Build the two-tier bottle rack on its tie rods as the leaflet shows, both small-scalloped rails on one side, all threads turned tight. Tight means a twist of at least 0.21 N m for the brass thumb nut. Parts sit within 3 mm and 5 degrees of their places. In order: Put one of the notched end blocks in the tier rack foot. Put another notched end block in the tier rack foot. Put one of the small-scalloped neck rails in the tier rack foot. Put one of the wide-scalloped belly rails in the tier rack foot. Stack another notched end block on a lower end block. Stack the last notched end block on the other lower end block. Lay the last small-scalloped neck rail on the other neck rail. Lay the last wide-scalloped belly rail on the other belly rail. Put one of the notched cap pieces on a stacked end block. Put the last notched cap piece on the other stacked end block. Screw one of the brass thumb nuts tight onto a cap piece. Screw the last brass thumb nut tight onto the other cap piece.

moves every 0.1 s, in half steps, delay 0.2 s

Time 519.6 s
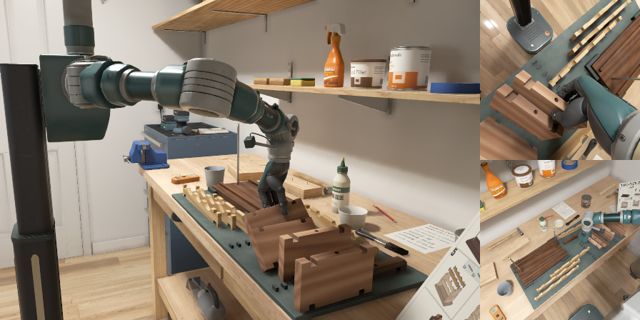C512 R525587494530583453450556566016t517527625i524559626m504558625r487557622l473557609e483505439

R504482488512500507500
R504484488512500507500
R504482488512500507500
R503484487512500507500
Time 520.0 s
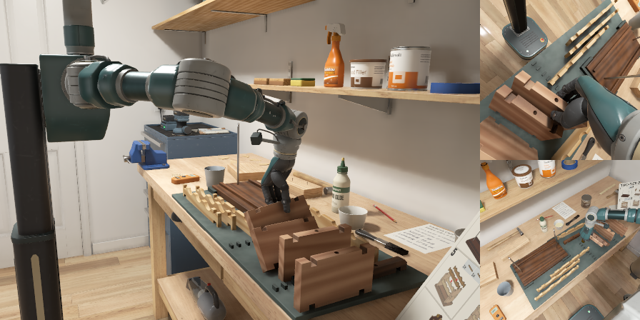C512 R526584491526589462447546571016t516527625i524559626m504558625r487557622l474557609e480505435

R503484487512500507500e493496489
R506484487511500506500e495496491
R506484487511500506500e495498493
R506486487512500507500
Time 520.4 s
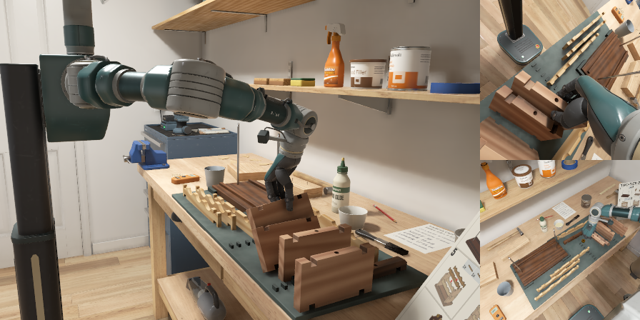C512 R527581489521593470445536575016t516527625i524559626m504558625r487557622l474557609e478505432

R504486485512500507500
R504486485512500507500t497533487r501494498
R504486488511500506500
R504488488509500505500
